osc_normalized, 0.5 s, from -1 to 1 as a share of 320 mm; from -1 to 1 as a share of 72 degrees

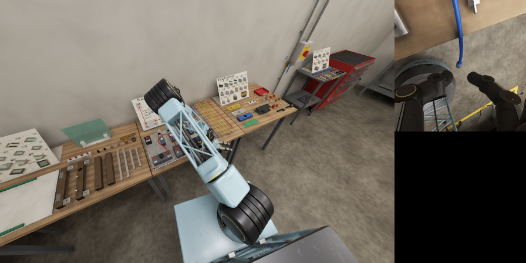R 551 -154 869, -9 -35 -93, -13 -92 36, 24, tips 0 -25 176, 30 125 157, 0 23 178, -30 125 157. Base. Head -17 49. Camera 15 180 1836, 63 -20 -75, -30 -96 0

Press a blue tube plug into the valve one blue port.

[-0.013, -0.028, -0.054, 0.035, -0.067, 0.028, 0.69, 0.000, 0.000, 0.000, 0.000, 0.000, 0.000, 0.000, 0.000, 0.000, 0.000, 0.000, 0.000, 0.000, 0.000, 0.000, 0.000, 0.000]
